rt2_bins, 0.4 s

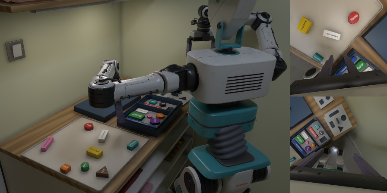R 367 -61 1094, 0 0 -100, 0 -100 0, 128. L 250 411 892, -3 -14 -99, 100 -3 -3, 44. Base. Camera -824 678 1523, 85 -31 -42, -33 -94 2

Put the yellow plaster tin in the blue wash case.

0 128 128 128 128 128 128 0 87 175 128 131 125 185 167 128 128 128
